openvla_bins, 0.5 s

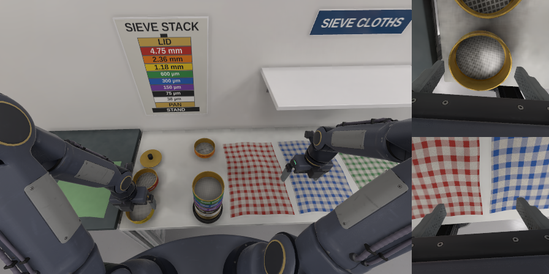R 347 149 681, 0 64 77, 100 -2 2, 110. L -254 259 688, 0 64 77, 100 -2 2, 110. Base. Head -6 50. Camera 751, 0 -64 -77

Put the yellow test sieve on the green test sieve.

128 128 128 128 128 128 255 127 142 146 128 128 128 255 128 128 128 128 128
